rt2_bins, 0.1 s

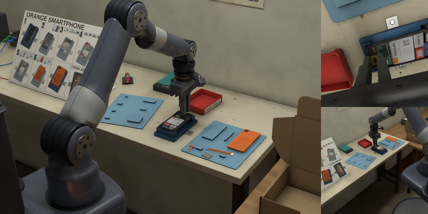R 593 94 53, 0 0 -100, -98 -20 0, 13. Camera -560 -1029 963, 59 64 -49, 72 -69 -4

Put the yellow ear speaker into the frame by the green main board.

0 128 128 128 128 128 128 230
